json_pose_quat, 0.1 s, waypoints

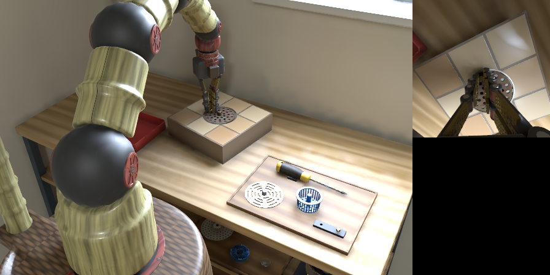R 743 284 89, 0 0 -100, 85 -53 0, 8. Base. Camera -290 -450 849, 66 48 -57, 57 -82 -3
{"arm": {"position": [0.743, 0.284, 0.089], "rotation": [0.001, 0.874, 0.486, 0.001], "gripper": 0.008}, "base": [0.000, 0.000, 0.000]}

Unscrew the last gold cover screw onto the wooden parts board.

{"arm": {"rotation": [-0.001, 0.629, 0.778, 0.000], "gripper": 0.006}, "base": [0.001, 0.001, 0.000]}
